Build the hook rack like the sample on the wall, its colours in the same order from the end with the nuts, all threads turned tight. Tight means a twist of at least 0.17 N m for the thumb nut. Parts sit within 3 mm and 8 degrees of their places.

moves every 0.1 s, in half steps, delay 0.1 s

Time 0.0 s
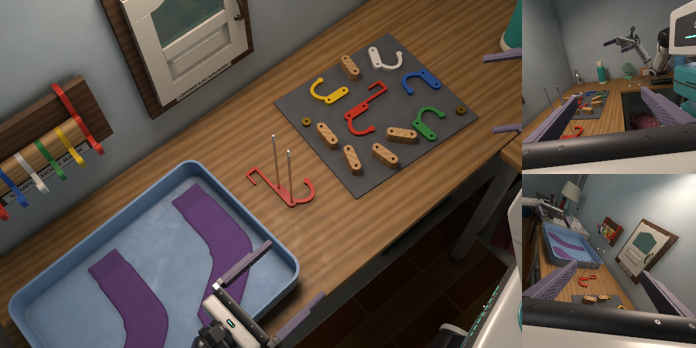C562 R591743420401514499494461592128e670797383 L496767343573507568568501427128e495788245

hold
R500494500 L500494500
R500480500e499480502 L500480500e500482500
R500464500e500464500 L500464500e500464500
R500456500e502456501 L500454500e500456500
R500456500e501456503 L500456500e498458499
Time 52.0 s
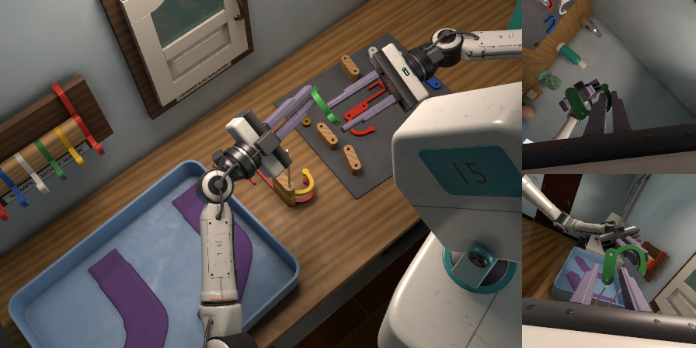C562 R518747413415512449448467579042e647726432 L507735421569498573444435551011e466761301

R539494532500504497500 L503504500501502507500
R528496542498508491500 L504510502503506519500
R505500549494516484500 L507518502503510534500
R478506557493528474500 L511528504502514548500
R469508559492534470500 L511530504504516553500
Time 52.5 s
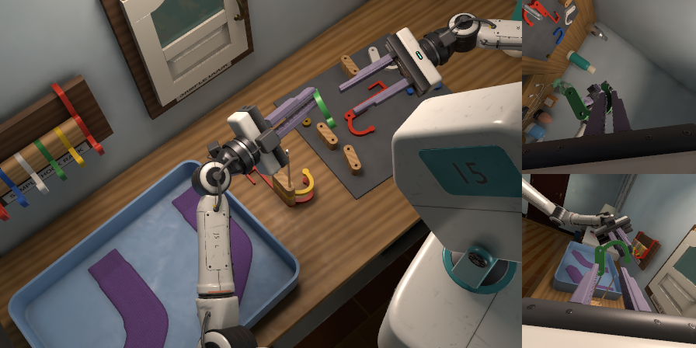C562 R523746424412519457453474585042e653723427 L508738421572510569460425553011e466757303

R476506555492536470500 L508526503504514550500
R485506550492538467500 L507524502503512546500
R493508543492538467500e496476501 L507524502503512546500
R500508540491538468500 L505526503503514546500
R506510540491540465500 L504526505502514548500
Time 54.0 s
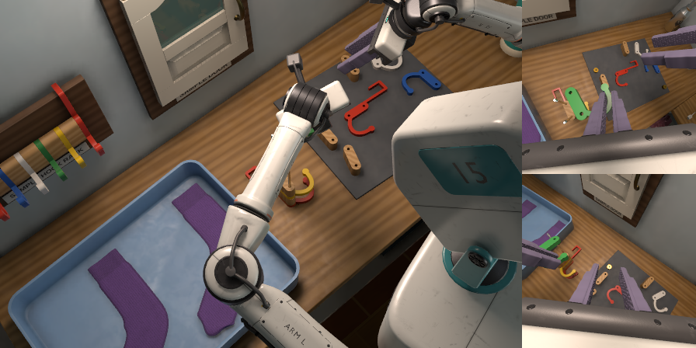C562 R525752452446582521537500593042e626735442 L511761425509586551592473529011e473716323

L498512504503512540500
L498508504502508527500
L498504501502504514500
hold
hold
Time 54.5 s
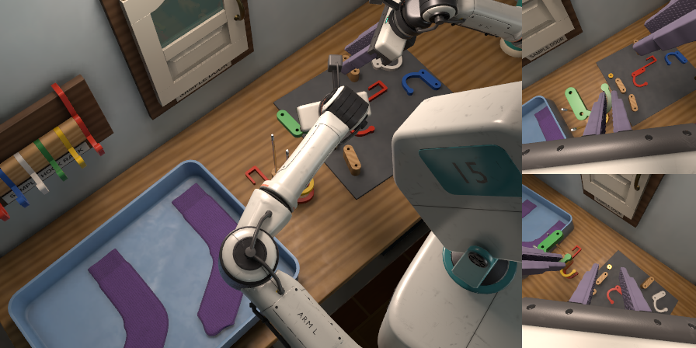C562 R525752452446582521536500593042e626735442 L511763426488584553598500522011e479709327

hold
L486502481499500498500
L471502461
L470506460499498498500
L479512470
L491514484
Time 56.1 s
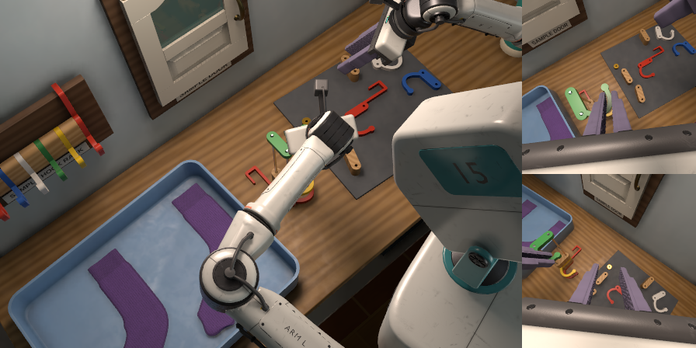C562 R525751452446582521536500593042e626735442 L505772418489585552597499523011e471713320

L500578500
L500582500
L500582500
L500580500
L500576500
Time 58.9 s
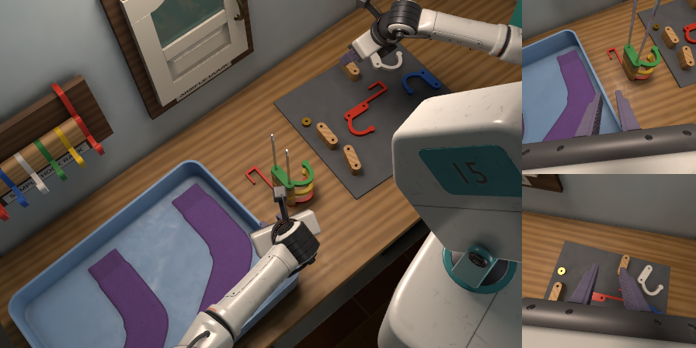C562 R533795491469587538579501562042e625745441 L480798378478583551591499540027e453726283

R512564556497524497500 L392500438503474503500e499496413
R507542539500516497500 L396498448501474502500
R502520520502508499500 L416502462501480502500
L439502476501486502500
R500498500 L468500488498492501500
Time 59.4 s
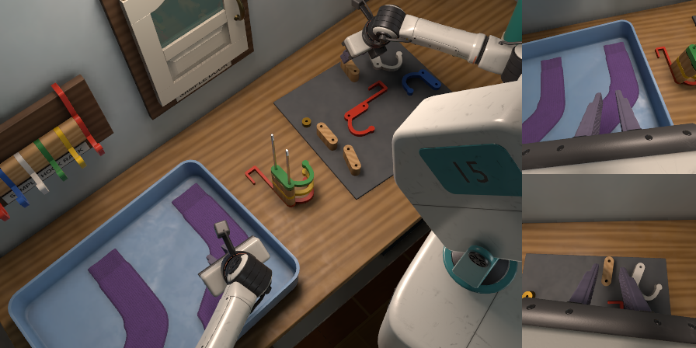C562 R536811504479589541589500546042e617752441 L452798362466582546580499560027e453726261

L492500497498496501500
R500500500
L500500500
R499504498
R497522500
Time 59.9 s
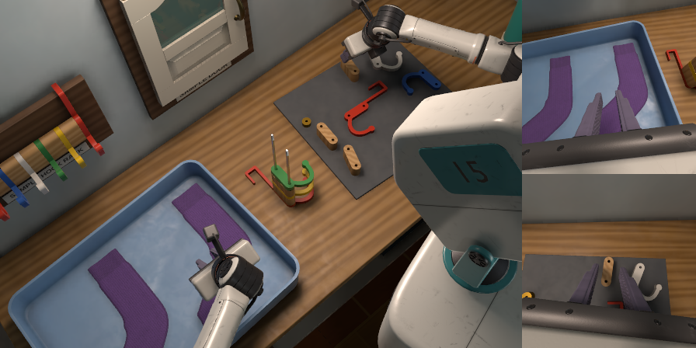C562 R536811504479588542589500546042e617752441 L448798361464582545578500563027e453726260

R497542500
R498554501498502501500
R500556500
R500544500501500502500
R500528500
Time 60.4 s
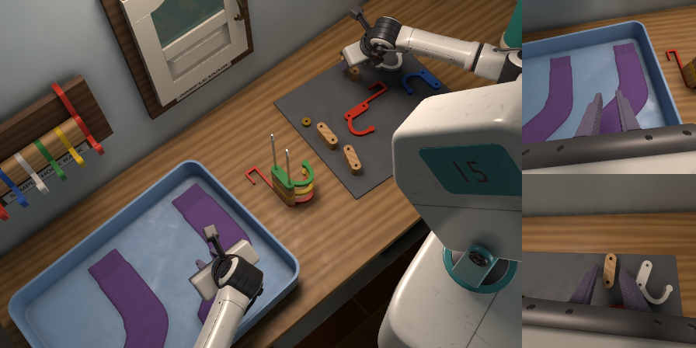C562 R536822504479589541589500545042e615756440 L448798361464582544578500563027e453726260

R500514500
hold
hold
R500500500500500500460
R500500500500500500460
R500500500500500500460
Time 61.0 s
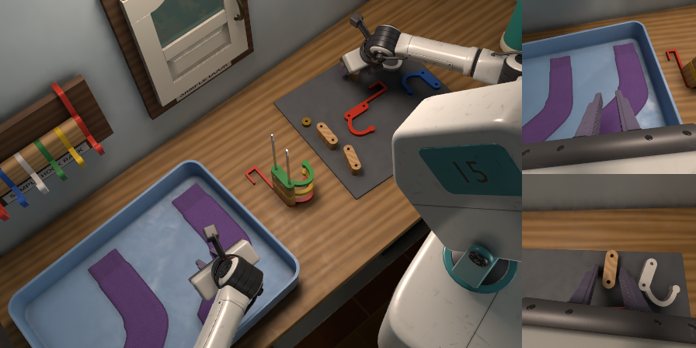C562 R536826504478588542589500545042e615757439 L448798361464582545578500563027e453726260

R500498500500500500461
hold
hold
R500500500
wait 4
R500476500
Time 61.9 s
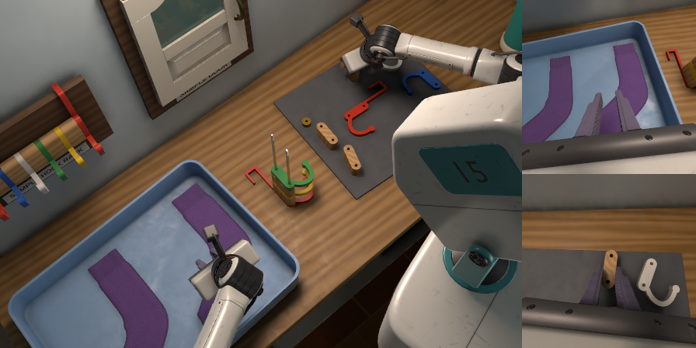C562 R536826504478588542589500545023e615757439 L448798361464582545578500563027e453726260

R497450497
R492432485
R485424468500498500500
R474428443499494498500
R464436422499494498500
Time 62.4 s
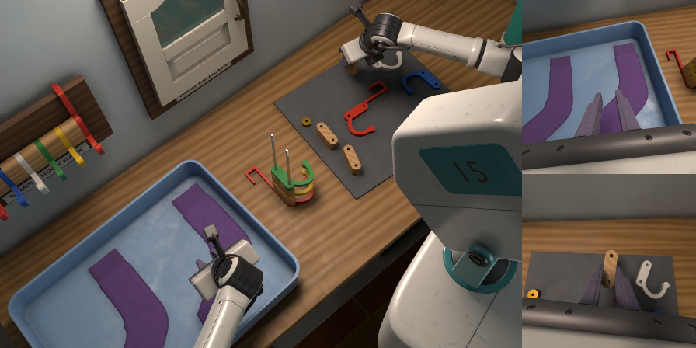C562 R533810499478588542589500546023e617753440 L448798361464582544578500563027e453726260

R459440414500494500500
R456440411500494500500
R455440409498494501500
R455438409498494501500
R458438409499494498500
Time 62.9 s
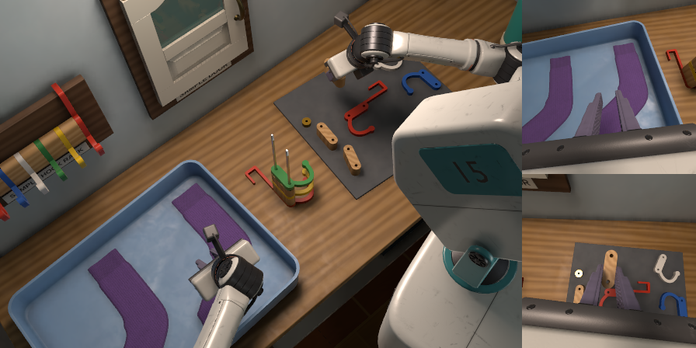C562 R522793475475588541586501552023e613751442 L448798361464582544578500563027e453726260

R458438409499494498500
R455440409500492500500
R455440409500492500500e430472508
R457438408500494500500e434442513
R458436409497494500500e433426508
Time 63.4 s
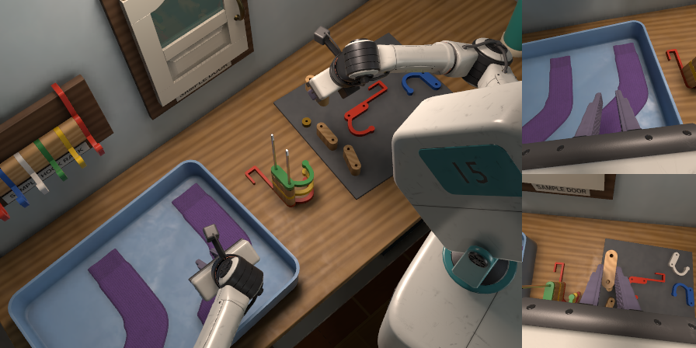C562 R510776449473588539582500557023e595749443 L448799361464582544578500563027e453726260

R459440414497494500500e435422501
R461446419498494501500e439420495
R470458436498494501500e454436493
R480472456e469456492 Le500494500
R490486479e485478495
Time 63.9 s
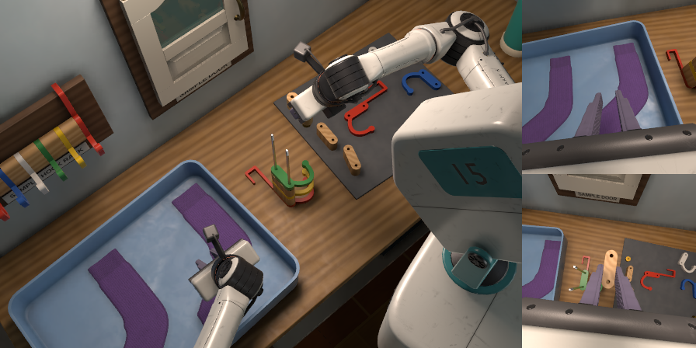C562 R500761427471588538579500561023e577727443 L448799361464582544578500563027e453726260

hold
hold
hold
R484500479e479482492
R469500458502498499500e461456483
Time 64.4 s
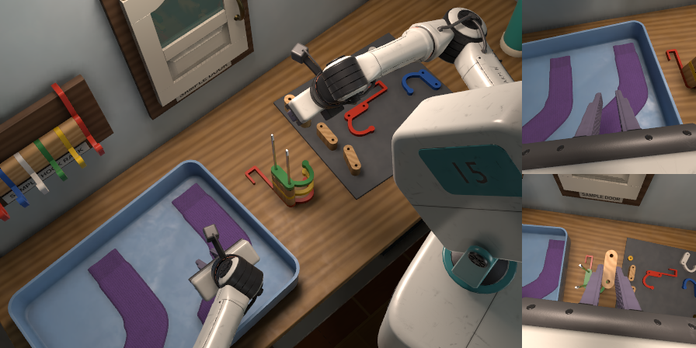C562 R499760426471588537579501561023e577726443 L448798361464582544578500563027e453725260

R460500445e453448477
R458502443e452454473
R470506457e462474478
R483512475
R492514491
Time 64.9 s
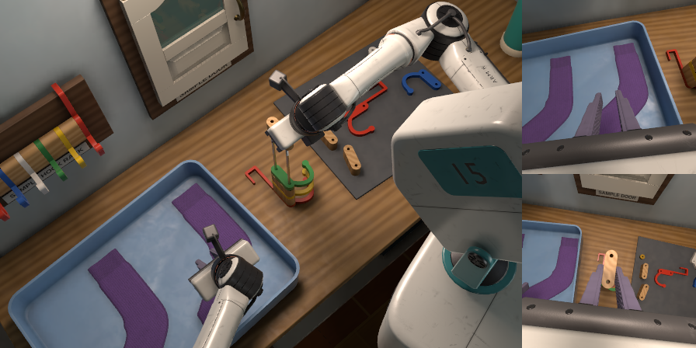C562 R490761413471588538579499562023e565715437 L448798361464582545578500563027e453725260

R497514497
R500512500
R500512500
hold
hold
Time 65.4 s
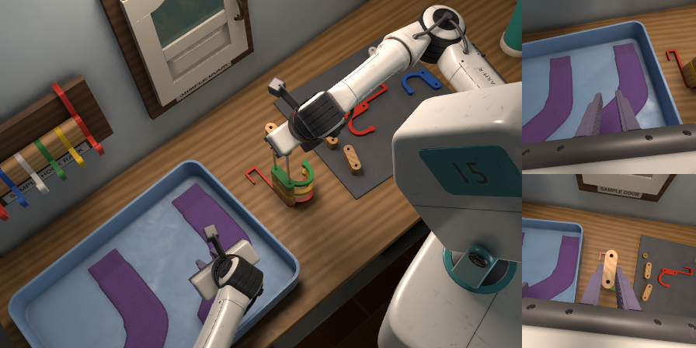C562 R489765413471588537579500562023e564717437 L448798361464582545578500563027e453725260

R500500500
hold
R500504500
R500522500
R500544500
R500562500
R500574500
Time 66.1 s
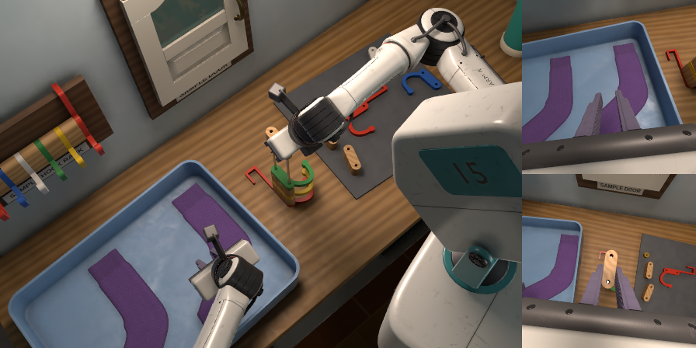C562 R489770413471588537579500562023e564720437 L448798361464582545578500563027e453725260

R500580500
R500578500
R500574500
R500570500
R500554500
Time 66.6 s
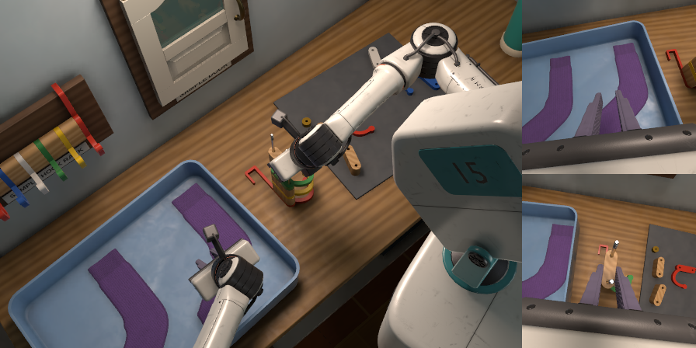C562 R489791413471588537579500562023e565731438 L448798361464582545578500563027e453725260

R500536500e497510497
R500524500
R500516500500500500516
R500510500
hold
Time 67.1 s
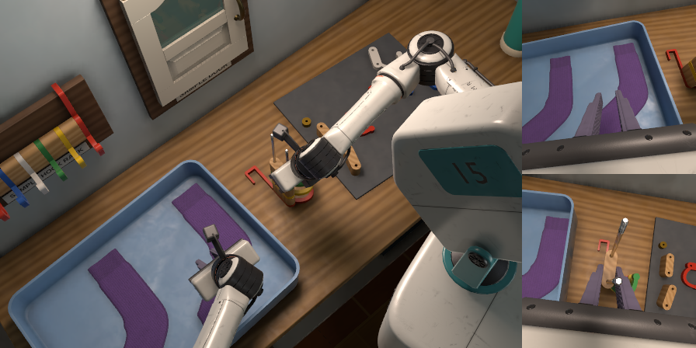C562 R489801413471588537579500562023e565735437 L448798361464582545578500563027e453725260

hold
hold
hold
hold
hold
R517492480
